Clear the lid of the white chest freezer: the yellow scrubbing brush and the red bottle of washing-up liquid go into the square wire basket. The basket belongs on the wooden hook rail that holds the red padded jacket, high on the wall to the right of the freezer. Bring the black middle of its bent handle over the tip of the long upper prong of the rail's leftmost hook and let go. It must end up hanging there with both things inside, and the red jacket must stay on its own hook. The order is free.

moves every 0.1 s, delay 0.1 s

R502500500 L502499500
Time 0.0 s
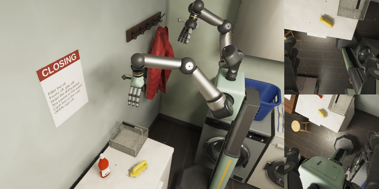C536 R569627582469590470495530595126t500425645i523574647m500574647r477574647e649614620 L492675485501600501537499593126t500576645i523426647m500426647r477426647e562634506

hold
L501499498499501500500
L500500496498502500500
L499500494497503501500
L498499492496504501500
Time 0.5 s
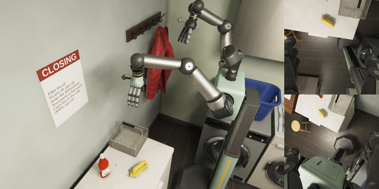C536 R570627582469590470495530595126t500425645i523574647m500574647r477574647e649614620 L491675484501600499539501592126t500576645i523426647m500426647r477426647e562635506

L497499489494505500500e491510504
L496499488492506500500e490513506
L494499487491508500500e489514505
L494497485490510499500e489514505
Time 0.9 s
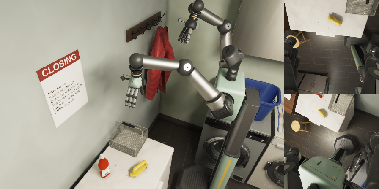C536 R570627581469590470495530595126t500425645i523574647m500574647r477574647e649614620 L489675479500599489546510588126t500576645i523426647m500426647r477426647e560637507

L493496485488511498500e488515505
R502499499 L493495484486512497500e488517506
L492494484485513496500e488519506
L492492485484515495500e487521506
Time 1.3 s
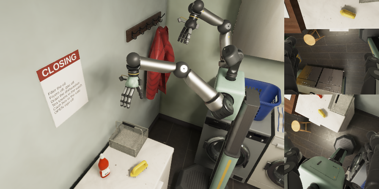C536 R569627581469590470495530595126t500425645i523574647m500574647r477574647e649614620 L485673472500596471561523576126t500576645i523426647m500426647r477426647e556643509

L491490487482517494500e486523507
L490488491480517492500e487523507
L489487494479518489500e487525507
L489486497477519487500e487528507
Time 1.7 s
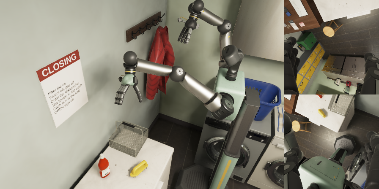C536 R569627581469590470495530595126t500425645i523574647m500574647r477574647e649614620 L480668466500584446580533550126t500576645i523426647m500426647r477426647e551651512

L488486501476520484500e487530507
L487487505475519481500e488530505
L487489506473518477500e489532504
L487492503473515474500e487534500
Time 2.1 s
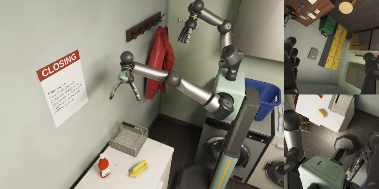C536 R570627582469590470495530595126t500425645i523574647m500574647r477574647e649614620 L473662467499560420597520514126t500576645i523426647m500426647r477426647e546663515

L488495498473511469500e486535495
L489499489473506465500e486536490
L491503479473501461500e485539484
L494504467473495458500e485541477
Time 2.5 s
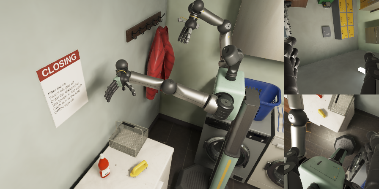C536 R570627582469590470495530595126t500425645i523574647m500574647r477574647e649614620 L468659464506522403596474500126t500576645i523426647m500426647r477426647e541677514

L497504459474488454500e486541471
L500503456474482452500e488543466
L502502458475477453500e491543462
L501502463476472453500e495542459
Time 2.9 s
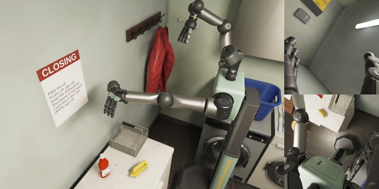C536 R569627582469590470495530595126t500425645i523574647m500574647r477574647e649614620 L466659448525473407555425536126t500576645i523426647m500426647r477426647e535694504

L500501471476468454500e499541458
L498501480476465456500e501538457
L495501490476464460500e506535458
L494499501475466468500
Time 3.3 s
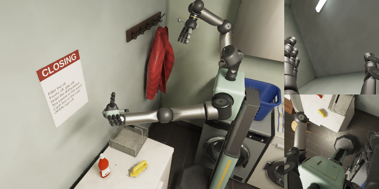C536 R569627581469590470495530595126t500425645i523574647m500574647r477574647e649614620 L464659437529426439474433570126t500576645i523426647m500426647r477426647e534713486

L494493513473470476500
L494484526473478484500
L496475539472489492500e503496473
L501467551472500497500e499485476
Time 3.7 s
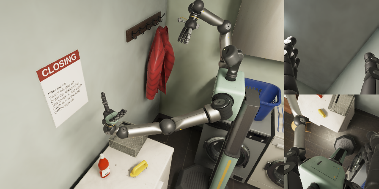C536 R569627581469590470495530595126t500425645i523574647m500574647r477574647e649614620 L460654445517403483430476568126t500576645i523426647m500426647r477426647e538723472

L506462559472508500500e497479482
L511462565471514501500e496475486
L515467566471517501500e496472488
L518475563472518499500e497473490
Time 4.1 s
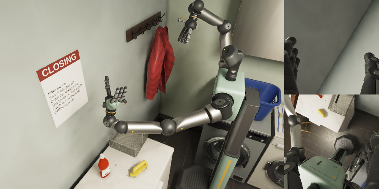C536 R569627581469590470495530595126t500425645i523574647m500574647r477574647e649614620 L461640472517404523439508579126t500576645i523426647m500426647r477426647e537717464

L519484559471517497500e498473488
L518493554471514496500e499473488
L516501549471509495500e500473488
L513508543471504495500e501474487
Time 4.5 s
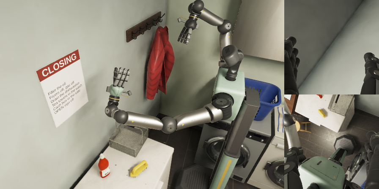C536 R569627581469590470495530595126t500425645i523574647m500574647r477574647e649614620 L467636498521420557457545579126t500576645i523426647m500426647r477426647e537707459

L509515534471498497500e503474485
L504522527470492499500e505477482
L497528517470487503500e508478479
L492534507470483506500e509479480
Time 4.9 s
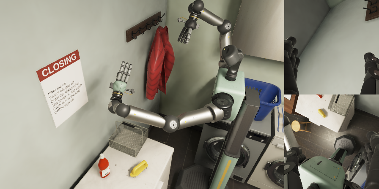C536 R569627581469590470495530595126t500425645i523574647m500574647r477574647e649614620 L468645512513450586455574550126t500576645i523426647m500426647r477426647e538698452

L487540496469480510500e510479479
L485544485468480512500e511480479
L484545475469481513500e512484479
L485546466469483513500e512486480
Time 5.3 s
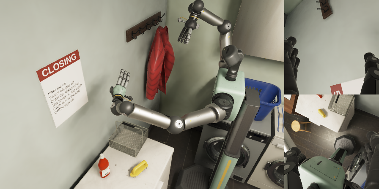C536 R569627581469590470495530595126t500425645i523574647m500574647r477574647e649614620 L460665509489493599436577498126t500576645i523426647m500426647r477426647e543690443

L487547459469485512500e513487481
L490544455471487510500e512490484
L494541453472490509500
L497541451473491507500
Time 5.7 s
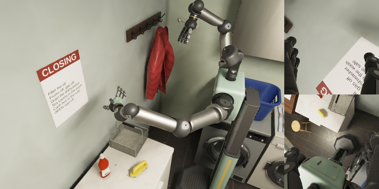C536 R569627581469590470495530595126t500425645i523574647m500574647r477574647e649614620 L452686490466531589430554454126t500576645i523426647m500426647r477426647e549686433

L500537451475493506500
L503534451476495504500
L505529455479496503500
L507527458480497502500
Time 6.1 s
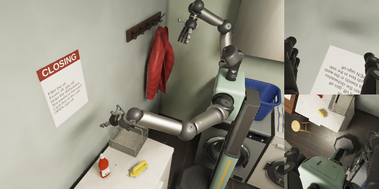C536 R569627581469590470495530595126t500425645i523574647m500574647r477574647e649614620 L451703468455557569432527432126t500576645i523426647m500426647r477426647e554684427

L508524463483498501500
L508520466485498500500
L508517471487498500500
L508514476489499500500
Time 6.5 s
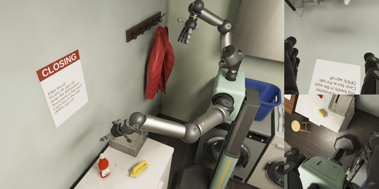C536 R569627581469590470495530595126t500425645i523574647m500574647r477574647e649614620 L453714451451571551434509425126t500576645i523426647m500426647r477426647e558684423

L508510481492500500500
L506507487494500499500
L505504493e501496500
L503501498498500500500
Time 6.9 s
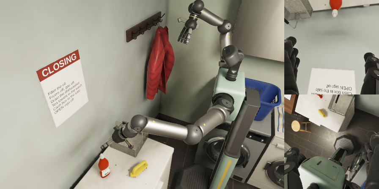C536 R569627581469590470495530595126t500425645i523574647m500574647r477574647e649614620 L456719443452576543434501425126t500576645i523426647m500426647r477426647e560684421

hold
hold
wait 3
L504497502
hold
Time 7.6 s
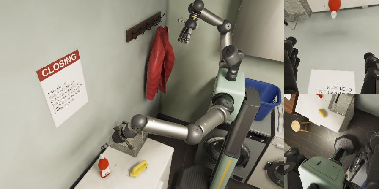C536 R569627581469590470495530595126t500425645i523574647m500574647r477574647e649614620 L456719443452577542434500425126t500576645i523426647m500426647r477426647e560684420

hold
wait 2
R502500501
R502503501e497504500 L502502501e498504501
R503508501e497509500 L502507501e498509501
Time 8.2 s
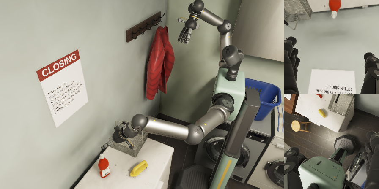C536 R569627581469590470495530595126t500425645i523574647m500574647r477574647e649614620 L456718443452577542434500425126t500576645i523426647m500426647r477426647e561684420

R503513501e497514500 L502513501e498514502
R502518501e497518499 L502517501e498517502
R502521501e500519495 L502520501e499520501
R502525501e504517491 L502524501e500523500
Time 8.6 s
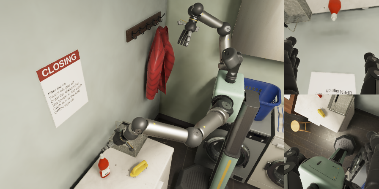C536 R569633581469590470495530595126t500425645i523574647m500574647r477574647e649619620 L456724443452577542434500425126t500576645i523426647m500426647r477426647e561689420

R503526501e502520494 L503525501e500524500
R503525500e498522499 L503523500e499524501
R502522501e497523500 L502520501e498522502
R501523502e496523500 L501522501e498523502
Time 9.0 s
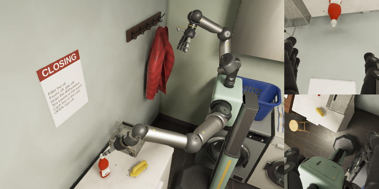C536 R570644581470590470495530595126t500425645i523574647m500574647r477574647e651628618 L456735443452577542434500425126t500576645i523426647m500426647r477426647e561699419

R502522502e497523500 L501521502e498522502
R502522501e497522500 L502520501e498522502
R503521500e497522500 L502519501e498522502
R503523500e497523500 L502521500e498523502
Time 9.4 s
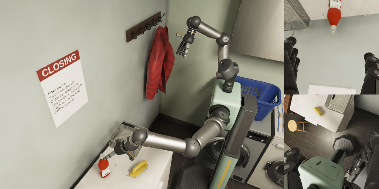C536 R569653581469590470495530595126t500425645i523574647m500574647r477574647e651638618 L456745443452577542434500425126t500576645i523426647m500426647r477426647e561709419

R503522500e497523500 L502521500e498523502
R502523501e497522500 L502522501e499523501
R502523502e497522500 L502522501e499523501
R502522502e497522500 L502520501e498522502
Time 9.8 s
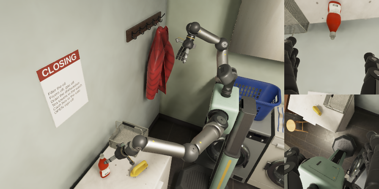C536 R570664581469590470495530595126t500425645i523574647m500574647r477574647e651648618 L456755443452577542434500425126t500576645i523426647m500426647r477426647e561719419

R502522501e497522500 L502521501e498522502
R502522500e497522500 L502521501e498522502
R502523500e497523500 L502522501e498523501
R502522501e497522500 L501520501e498522502
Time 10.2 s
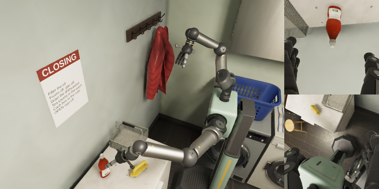C536 R569674581469590470495530595126t500425645i523574647m500574647r477574647e651658618 L456765443452577542434500425126t500576645i523426647m500426647r477426647e561729419

R502522501e497522500 L502521501e498523501
R502521501e498522500 L502520501e498522502
R502517501e492524506 L502517500e498520503
R503513501e491523509 L502512501e497516503
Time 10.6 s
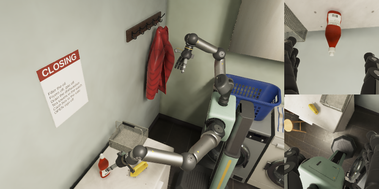C536 R569683581469590470495530595126t500425645i523574647m500574647r477574647e651668618 L456774443452577542434500425126t500576645i523426647m500426647r477426647e561739419

R502508501e494515505 L501507501e498510503
R502503501 L501502501
hold
hold
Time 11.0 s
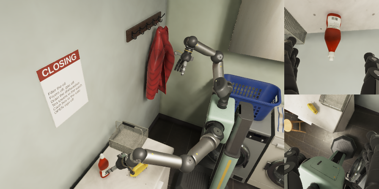C536 R569687581469590470495530595126t500425645i523574647m500574647r477574647e649675621 L456778443452577542434500425126t500576645i523426647m500426647r477426647e561744420

hold
hold
L499504503502499502500
L496510506503499504500
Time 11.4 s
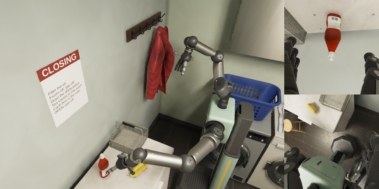C536 R570687581469590470495530595126t500425645i523574647m500574647r477574647e649674620 L456778443452577542434500425126t500576645i523426647m500426647r477426647e561743420

L493517508506499507500
L490523510508499511500
L487530512510499513500
L485534515512499515500
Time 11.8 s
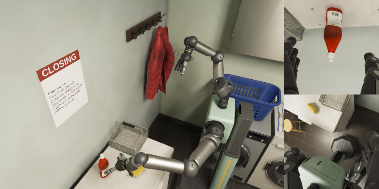C536 R569687581469590470495530595126t500425645i523574647m500574647r477574647e649674620 L452785446444568547436500423126t500576645i523426647m500426647r477426647e566750414

L484535517513498516500
L484534517513498516500
L486531515511499515500
L489527513510499513500
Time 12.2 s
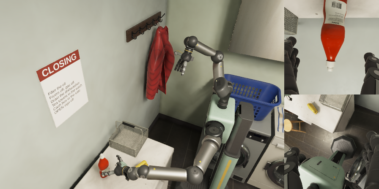C536 R570687581469590470495530595126t500425645i523574647m500574647r477574647e649674620 L444799453431546556437500422126t500576645i523426647m500426647r477426647e572758410

L492520510508499510500
L495513506505499507500
L498505504
hold
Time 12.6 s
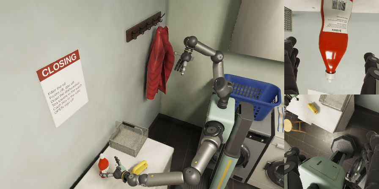C536 R569687581469590470495530595126t500425645i523574647m500574647r477574647e649674620 L440808458425529559438500422126t500576645i523426647m500426647r477426647e569764412

hold
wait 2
L501499500
L501499500
L501499500
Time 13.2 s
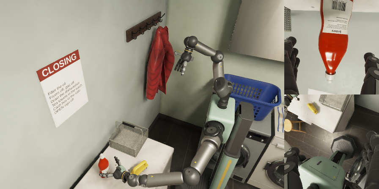C536 R569687581469590470495530595126t500425645i523574647m500574647r477574647e649674620 L440809458424528559438500421126t500576645i523426647m500426647r477426647e569765412

hold
hold
L498500503500501500500t500498500i500502500m500502500r500502500
L493501506500502500500t500495500i500505500m500505500r500505500
L488503510500502500500t500495500i500505500m500505500r500505500
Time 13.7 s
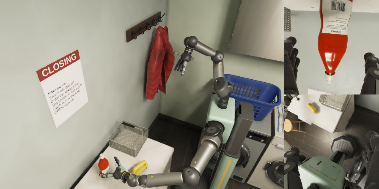C536 R570687581469590470495530595126t500425645i523574647m500574647r477574647e649674620 L439809458425528560438500422126t500575645i523427647m500427647r477427647e568765413

L486504512500502500500t500496500i500504500m500504500r500504500
L486504513t500496500i500504500m500504500r500504500
L487503513i500504500m500504500r500504500
L490503511t500497500i500504500m500504500r500504500
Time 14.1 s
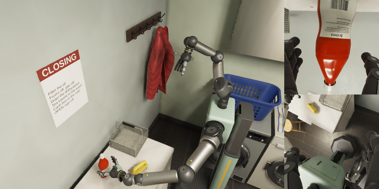C536 R569687581469590470495530595126t500425645i523574647m500574647r477574647e649674620 L433811462427528562436500424119t500569645i523433647m500433647r477433647e562768419

L493502508t500497500i500504500m500504500r500504500
L497500504t500497500i500504500m500504500r500504500
Lt500497500i500504500m500504500r500504500
Lt500497500i500504500m500504500r500504500
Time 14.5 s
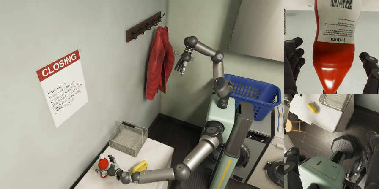C536 R569687581469590470495530595126t500425645i523574647m500574647r477574647e649674620 L429813466426528562436500423110t500566645i523438647m500438647r477438647e558770423

Lt500497500i500504500m500504500r500504500
Lt500497500i500504500m500504500r500504500
Lt500496500i500504500m500504500r500504500
Li500504500m500504500r500504500
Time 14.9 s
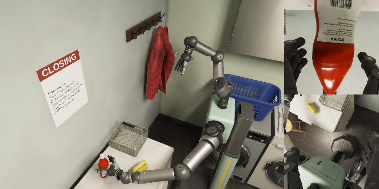C536 R570687581469590470495530595126t500425645i523574647m500574647r477574647e649674620 L429813466426528562436500423102t500562646i523443647m500443647r477443647e558770423

Lt500496500i500504500m500504500r500504500
Lt500496500i500504500m500504500r500504500
Lt500496499i500504500m500504500r500504500
Lt500496499i500504500m500504500r500504500
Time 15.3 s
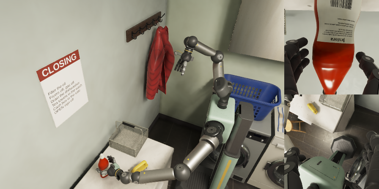C536 R569687581469590470495530595126t500425645i523574647m500574647r477574647e649674620 L429813466426528562436500423093t500558646i523447647m500447647r477447647e558770423

Lt500496500i500504500m500504500r500504500
Lt500496500i500505500m500505500r500505500
Lt500496500i500505500m500505500r500505500
Lt500496500i500505500m500505500r500505500
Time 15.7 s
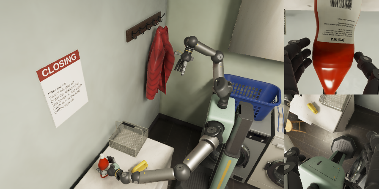C536 R569687581469590470495530595126t500425645i523574647m500574647r477574647e649674620 L429813466426528562436500423084t500554645i523452647m500452647r477452647e558770423

Lt500496500i500505500m500505500r500505500
Lt500495500i500505500m500505500r500505500
Lt500495500i500505500m500505500r500505500
Lt500500499i500505500m500500499r500505500
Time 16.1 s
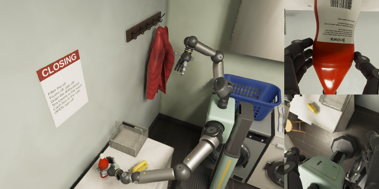C536 R569687581469590470495530595126t500425645i523574647m500574647r477574647e649674620 L429813466426528562436500423076t500550645i523458647m500457647r477458647e558770423

Li500500499m500499500r500505500
Li500499500r500505500
Lt500499500r500505500
Lt500493501i500503500m500503500r500502500
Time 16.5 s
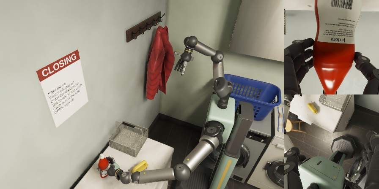C536 R569687581469590470495530595126t500425645i523574647m500574647r477574647e649674620 L429813466426528562436500423077t500551644i523458646m500456647r477462647e558770423

Lt500484500i500507499m500507499r500505499
L501498501t500477498i500511499m500511499r500509498
L501492501t500477498i500511499m500511499r500511498
L502484501t500477498i500512499m500511499r500512498
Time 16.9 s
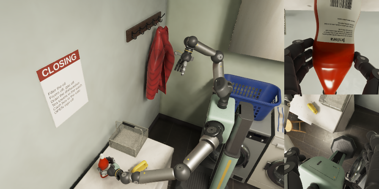C536 R569687581469590470495530595126t500425645i523574647m500574647r477574647e649674620 L429813466426528562436500423073t500548645i523459646m500458646r477463647e558770423

L502471503499502502500e502486497
L504462506497503504500
L507464512493506507500
L509474516490508509500
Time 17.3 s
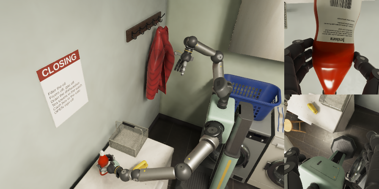C536 R569687581469590470495530595126t500425645i523574647m500574647r477574647e649674620 L429803467427527563434497425072t500548645i523459646m500458646r477463647e559765421

L509483520488510511500
L509490520488510511500
L509495519488510511500
L510497519489510511500
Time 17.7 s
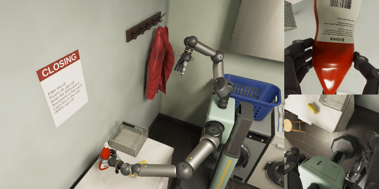C536 R569687581469590470495530595126t500425645i523574647m500574647r477574647e649674620 L433796475432528568427475436072t500548645i523459646m500458646r477463647e560761420

L511498520489510511500
L510497519488509510500
L509498519488509510500
L509498520488510511500
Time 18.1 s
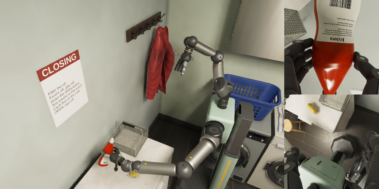C536 R569687581469590470495530595126t500425645i523574647m500574647r477574647e649674620 L436796483437530572425454453072t500548645i523459646m500458646r477463647e559760420

L510499520488510511500
L510498520488510511500
L510497519489510511500
L510498519488510511500
